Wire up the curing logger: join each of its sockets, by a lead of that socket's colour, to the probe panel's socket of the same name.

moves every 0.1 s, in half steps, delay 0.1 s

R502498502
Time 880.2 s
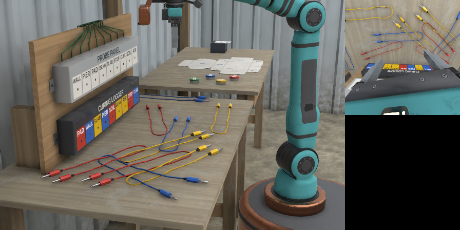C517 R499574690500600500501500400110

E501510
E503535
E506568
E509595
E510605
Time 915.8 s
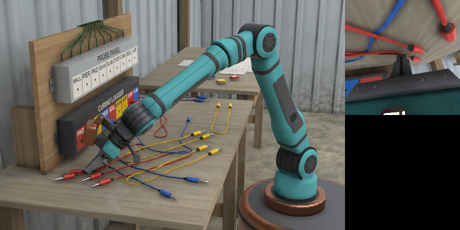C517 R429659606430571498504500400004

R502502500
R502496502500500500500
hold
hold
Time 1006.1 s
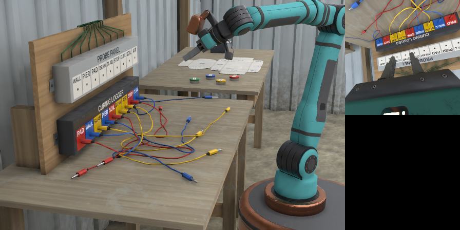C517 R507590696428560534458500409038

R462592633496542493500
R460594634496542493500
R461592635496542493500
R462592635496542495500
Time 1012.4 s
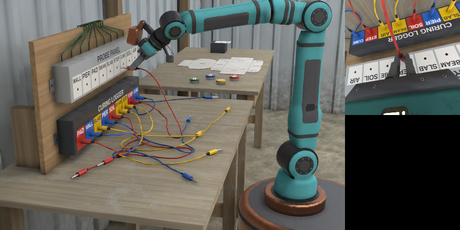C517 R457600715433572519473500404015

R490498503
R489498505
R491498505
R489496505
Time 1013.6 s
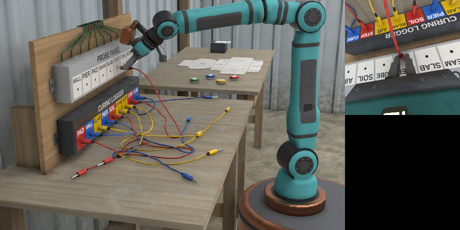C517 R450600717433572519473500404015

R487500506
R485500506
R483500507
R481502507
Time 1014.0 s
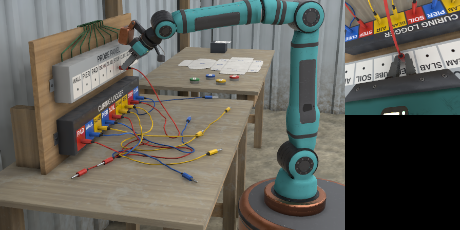C517 R449600717433572519473500404015

R483502507
R483502507
R483502507
R483502507
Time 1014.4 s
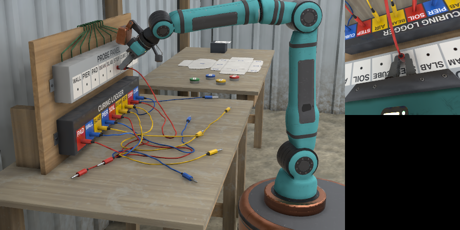C517 R447600718434572519473500404015

R501498502500500500500
R501500502
hold
R501500502
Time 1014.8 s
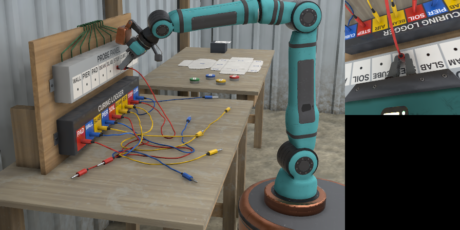C517 R447600718434573518473500404015

R501500502501502502500
hold
hold
R502500501
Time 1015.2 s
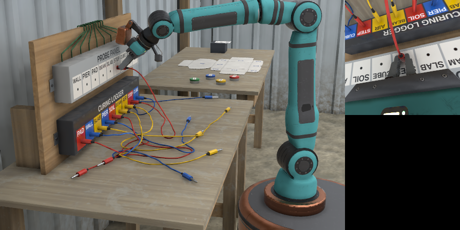C517 R447600718434572519473500404015

R504500501
hold
hold
R502496501500500500500
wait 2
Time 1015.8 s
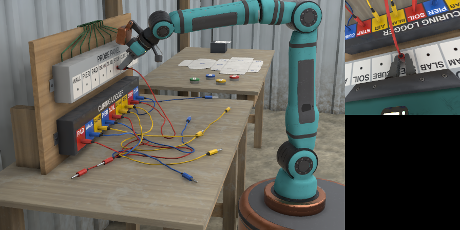C517 R447600718433572519473500404015

hold
R502498501500500500517
hold
hold
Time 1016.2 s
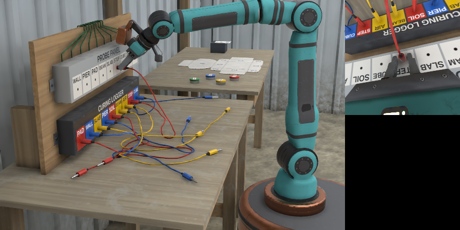C517 R447600718433572519473500404032

R502498499
R506492498
R514478492501496502500
R523460477501488502500
R525448441500470500500
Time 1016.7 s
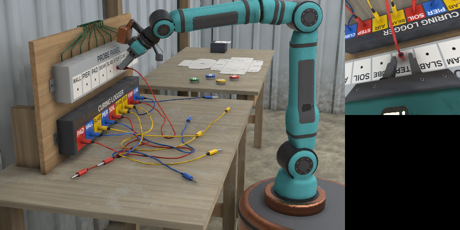C517 R448599717433572518474500403032

R517452403500454498500
R502486369500444498500
R492526354498442500500
R491564352498446500500
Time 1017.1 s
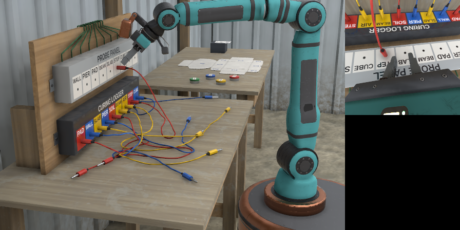C517 R450593700431572500501501400032

R496582360498452500500
R500592367498458500500
R500600371498462500500
R501602374498464501500
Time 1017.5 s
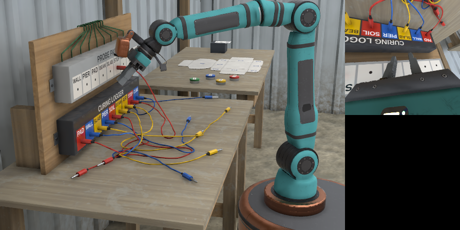C517 R449607675434573480529500404032

R504604375497466501500
R504604377497466501500
R505604379500466500500
R503596389500466500500
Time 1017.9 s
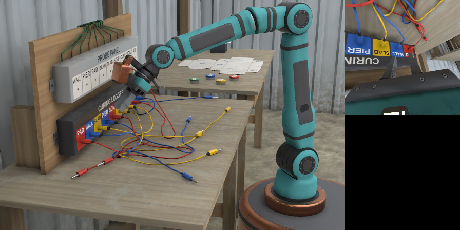C517 R449628650440572465550500414032

R503584404500470500500
R504562428498474499500
R502542452498480499500
R503520477
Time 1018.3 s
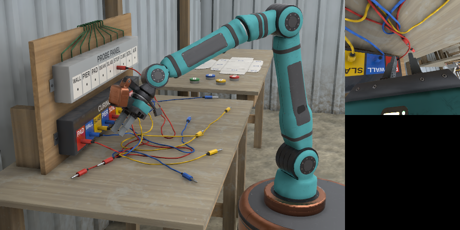C517 R449641636447572456564501423032

R502506491
hold
hold
hold
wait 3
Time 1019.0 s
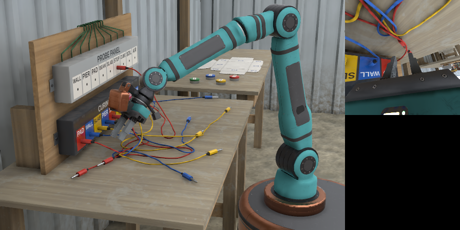C517 R449642634448572455565500424032

R500496503
hold
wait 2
R490500502499496502497
R476504500499494502500
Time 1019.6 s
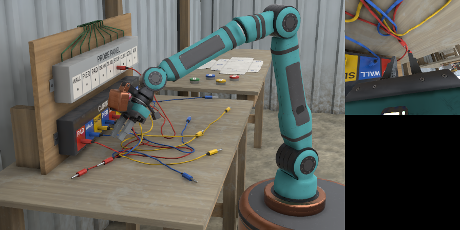C517 R449642635448572455566500425029

R459514498499490502500
R453526498500490500500
R465542500
R482552499
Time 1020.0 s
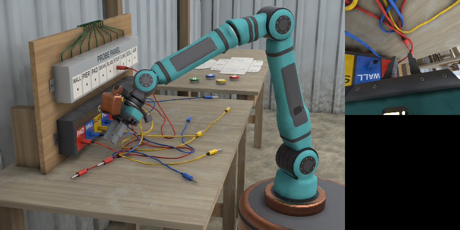C517 R441647634450572452570500429029

R500550486
R508540472
R511532466
R510530473
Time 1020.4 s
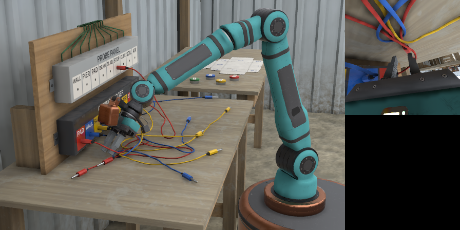C517 R441655630450572452570500429028

R508524486
R506520494
R506514497
hold
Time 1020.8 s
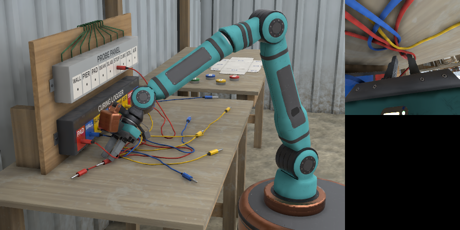C517 R442659629450572452569500428027

hold
hold
hold
R504502499500498500480
hold
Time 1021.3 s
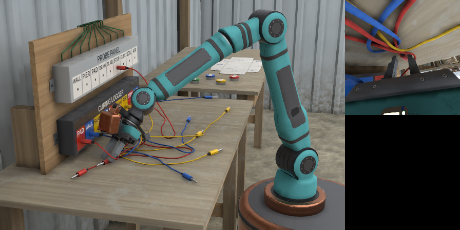C517 R442659628450572452569500428027

hold
hold
R504500501
R504494501
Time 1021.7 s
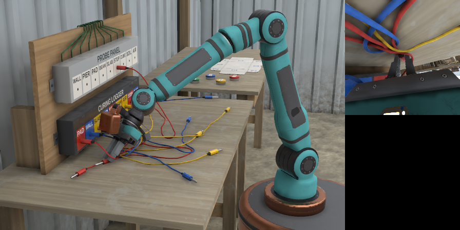C517 R442659628450572451570500429015

R506486503
R509472506
R510462510
R511460511
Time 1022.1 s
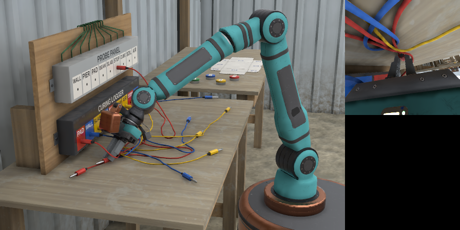C517 R443657628450572451570500429015

R511466511
R509478508
hold
hold
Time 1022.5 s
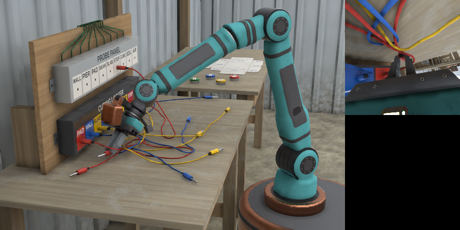C517 R444652630450572451570500429015

hold
hold
R506494506500508500500
R513492510500518500500
R520490514500530500500
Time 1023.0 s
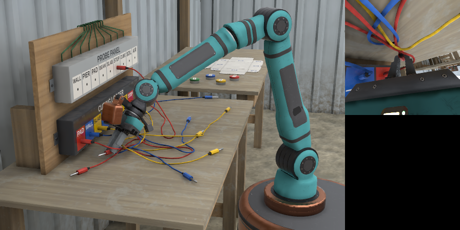C517 R444652630449572452568500427015

R526490516500538500500
R527488517500540500500
R527490517500540500500
R530486516500540500500
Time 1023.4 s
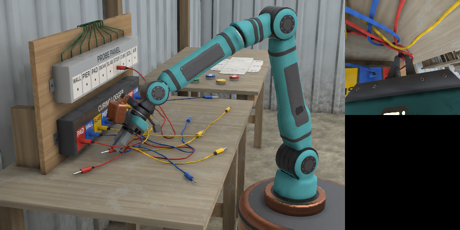C517 R448651633440572465550500414015

R533484518501542498500
R539482520501546498500
R543478523501550498500
R547466525502552501500
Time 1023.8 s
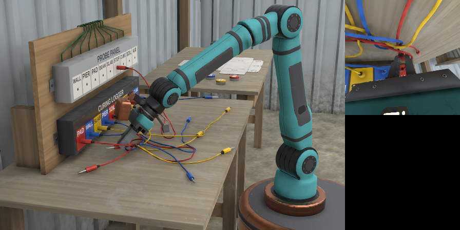C517 R453649636433572481526499403015

R550438534502540502500
R554412546502524502500
R555398567500512502500
R552402585500510502500
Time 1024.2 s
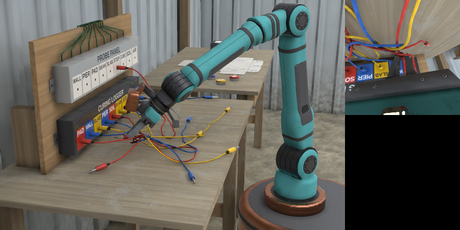C517 R462638642430571497504500400015

R546414600500510504500
R544420607500510504500
R541426614502508504500
R539428616502508504500
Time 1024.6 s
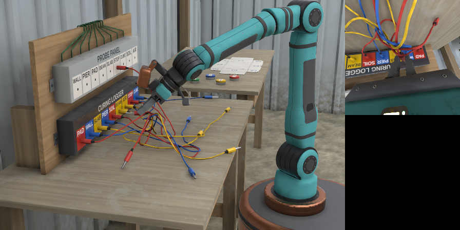C517 R470623659428569501498499400015

R536432619502510504500
R536436621500510502500
R534438625500510502500
R530440628502510500500
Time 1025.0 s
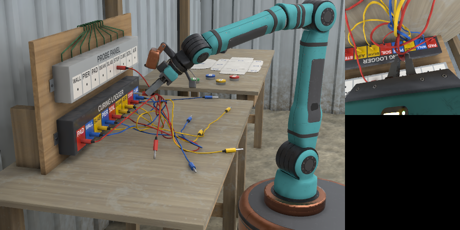C517 R475612679426567504493499400015

R526444632502510500500
R518452635504510500500
R510464634502510500500
R502472635502510498500
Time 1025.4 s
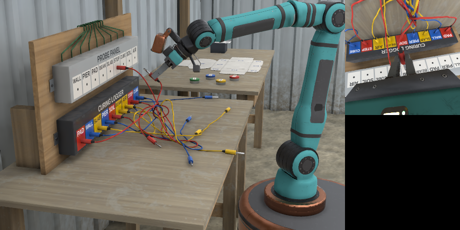C517 R479603702427567509487500401015

R496480636500512498500
R488484635499512496500
R480488635502512498500
R471492629501510496500
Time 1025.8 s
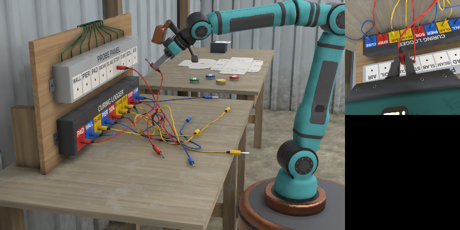C517 R478600726429569513481499402015

R460496616502510498500
R453498594500508498500
R455498564
R464498538502504500500
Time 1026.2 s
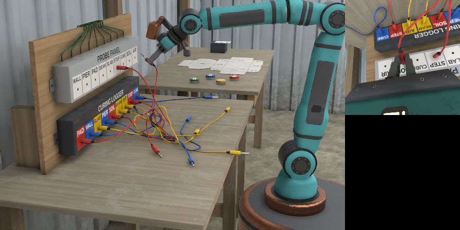C517 R471599746431570517476499403015

R480496517502502500500
hold
R498498501
hold
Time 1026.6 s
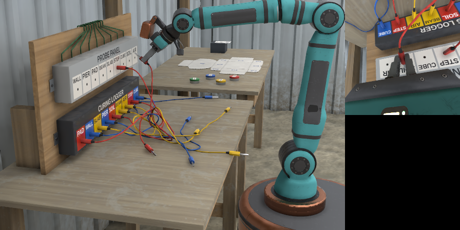C517 R467599749431570518475500403015

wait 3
R502496501
hold
R502498499499500496500
R500502500497500490500
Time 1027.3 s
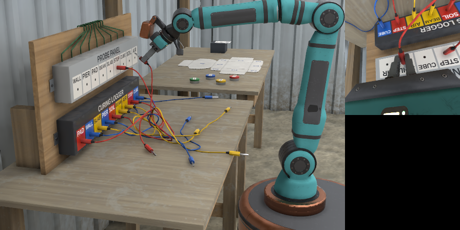C517 R466599749431570518475500403015

R498506501495500481500
R496510501493498475500
R496510501492498471500
R496512501493498471500
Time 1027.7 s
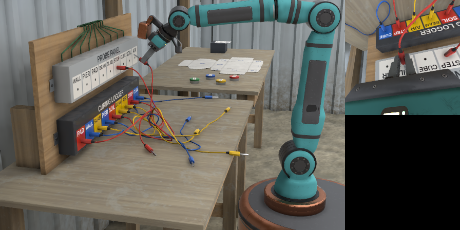C517 R466600749438577516475500403015

R496508501493500471500
R496510501494500475500
R498506500495500481500
R500504500497498486500
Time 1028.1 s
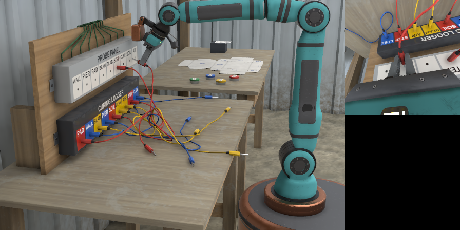C517 R465603749454588511476500403015

hold
hold
hold
hold
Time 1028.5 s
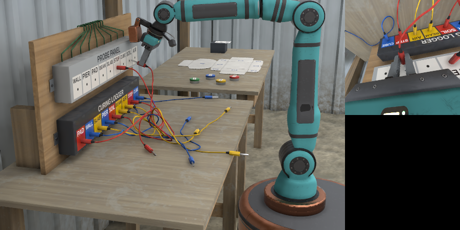C517 R465603749458590510476500403015

hold
R502498500
R501498498
hold
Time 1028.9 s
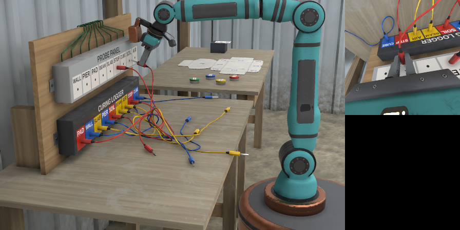C517 R465603749458590510476500403015

hold
hold
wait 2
R499498502500502500500
R497498503501502498500
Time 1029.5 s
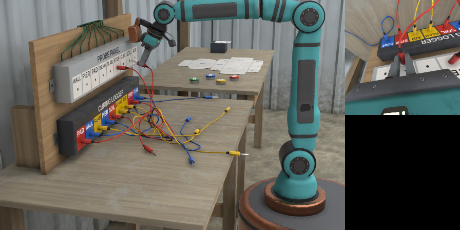C517 R465603749458590510476500403015

R493498504
R492498502
R492498502
hold
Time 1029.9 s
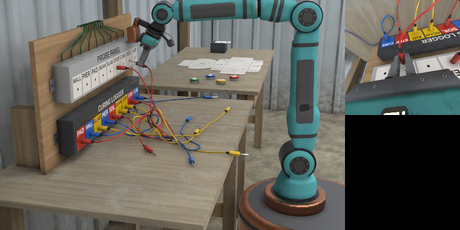C517 R463604750459591511475500403015

R497496503
R499496502
hold
hold
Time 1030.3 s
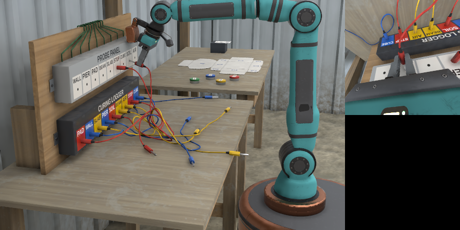C517 R462604750459591511475500403015

hold
hold
R500494500501500506500
R500492500502500510500
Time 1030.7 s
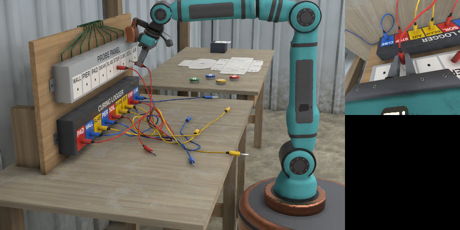C517 R462604750459591511475500403015

R500490500503500514500
R500488500504500516500
R500488500504500516500
R500488500504500516500
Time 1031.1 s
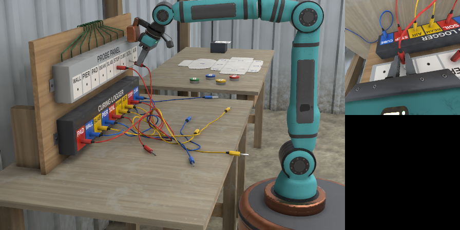C517 R462603750453587512475500403015

R498490500503500514500
R498490500503500514500
R496490501503500514500
R496490501504500515500
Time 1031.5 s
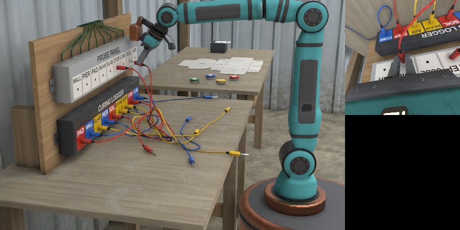C517 R462602750447584514475500403015

R496490501504500515500
R496492501504500515500
R494492502504500515500
R494490502504498515500
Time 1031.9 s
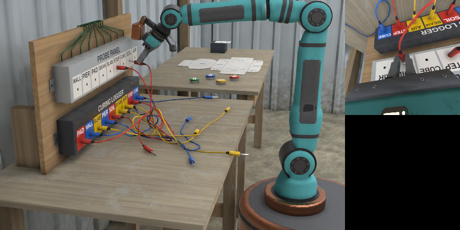C517 R462601750440579516475500403015

R494490502504498515500
R494492501504500515500
hold
hold
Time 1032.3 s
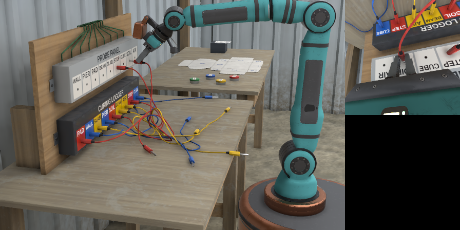C517 R461600750434573517475500403015

hold
hold
R502498500500500500500
hold
hold
